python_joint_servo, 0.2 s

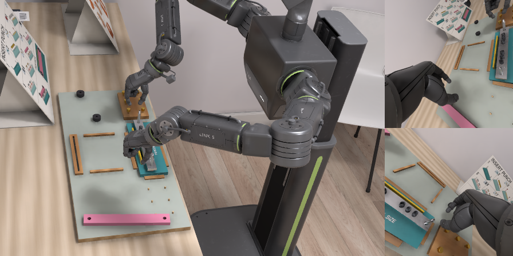R joints 110 40 -124 127 50 -65 100, 476 -119 119, 0 0 -100, 100 -1 0, 11, tips 13 23 104, 13 56 106, 6 37 62, -8 34 55, -18 33 50. L joints 117 56 -124 108 95 -38 8, 536 198 173, 1 0 -100, -76 65 -1, 18, tips 12 -18 104, 13 -60 106, 6 -37 62, -9 -34 55, -18 -33 50. Torso joints 688. Base. Camera 827 1305 1208, -29 -73 -62, -96 26 14
right.servo_j([1.926, 0.698, -2.159, 2.214, 0.867, -1.143, 1.751])
right.gripper.move(0.011)
right.move_thumb(0.013, 0.023, 0.104)
right.move_index(0.013, 0.056, 0.106)
right.move_middle(0.006, 0.037, 0.062)
right.move_ring(-0.008, 0.034, 0.055)
right.move_little(-0.018, 0.033, 0.050)
left.servo_j([2.043, 0.982, -2.172, 1.878, 1.664, -0.658, 0.147])
left.gripper.move(0.018)
left.move_thumb(0.012, -0.018, 0.104)
left.move_index(0.013, -0.060, 0.106)
left.move_middle(0.006, -0.037, 0.062)
left.move_ring(-0.009, -0.034, 0.055)
left.move_little(-0.018, -0.033, 0.050)
torso.move(0.688)
base.move(0.000, 0.000, 0.000)

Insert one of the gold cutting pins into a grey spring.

right.servo_j([1.865, 0.865, -2.215, 2.202, 0.750, -1.061, 1.651])
right.gripper.move(0.010)
right.move_index(0.012, 0.056, 0.106)
right.move_middle(0.006, 0.037, 0.061)
right.move_ring(-0.008, 0.033, 0.055)
right.move_little(-0.018, 0.033, 0.049)
left.servo_j([2.042, 0.981, -2.172, 1.877, 1.664, -0.658, 0.147])
left.move_thumb(0.012, -0.019, 0.104)
left.move_index(0.012, -0.060, 0.105)
